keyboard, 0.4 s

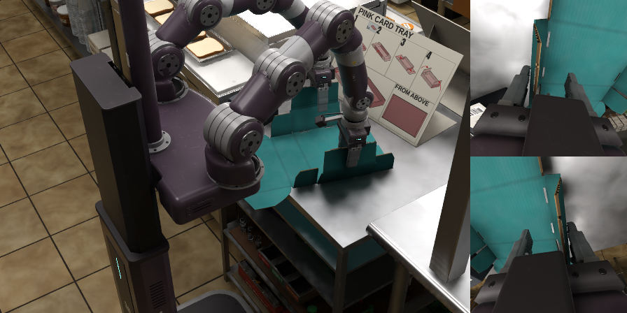R 264 1185 1417, -3 99 14, 21 15 -97, 60. L 208 1184 1664, 3 99 -14, 19 -14 -97, 60. Base. Camera 1287, -3 64 77, 100 4 0

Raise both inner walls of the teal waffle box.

R> a2 r4 w12 i2 x1 L> d3 r3 s12 k2 x1
